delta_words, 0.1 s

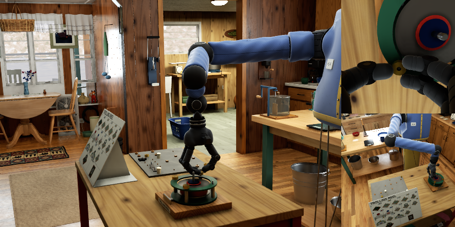R 100 459 1376, 4 100 0, -95 4 -30, 10, tips 0 -18 158, 15 15 160, -15 14 159. Base. Camera 1396, 0 17 99, 100 3 0

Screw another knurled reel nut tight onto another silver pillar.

R left 1 down 1 near 1 cw 9 open 1t500500499i500502500m500503501 B500500500
